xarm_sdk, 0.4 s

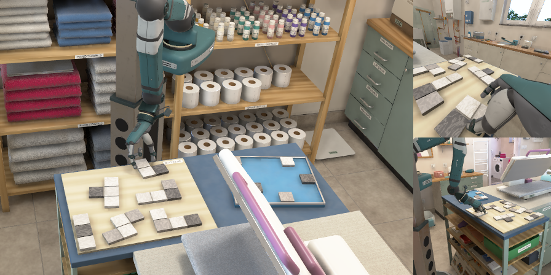R 161 -410 900, 49 -25 -83, -46 -89 0, 37, tips 15 11 124, 16 83 125, 6 44 74. Base. Camera 908 -1768 2099, -30 77 -57, 90 42 10
arm.set_servo_cartesian([161.0, -410.4, 899.6, -179.7, -33.4, -27.4])
arm.set_gripper_position(330)
arm.move_thumb(15.2, 11.0, 124.3)
arm.move_index(15.5, 82.8, 125.5)
arm.move_middle(6.3, 43.6, 74.1)
base.move(0.0, 0.0, 0.0)

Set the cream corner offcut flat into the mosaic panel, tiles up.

arm.set_servo_cartesian([160.8, -409.1, 885.8, -179.7, -34.1, -27.9])
arm.set_gripper_position(333)
arm.move_thumb(14.8, 10.5, 124.4)
arm.move_index(15.2, 83.5, 125.5)
arm.move_middle(6.3, 43.5, 73.3)
base.move(0.1, 0.0, 0.0)
